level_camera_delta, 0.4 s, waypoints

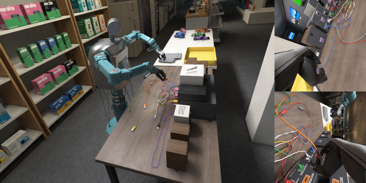R 158 642 1185, 60 78 -21, 33 0 94, 6, tips 19 32 108, 18 61 109, 7 45 63. L 200 665 1687, 20 96 19, -69 0 72, 8, tips 17 -31 106, 18 -64 108, 6 -44 74. Base. Camera 830, -6 52 85, 99 12 0

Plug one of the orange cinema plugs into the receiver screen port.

R550542484500500500494t502528480i506473478m500500500 L500500500500500500501t500500499i500500500m500500500 B500500500
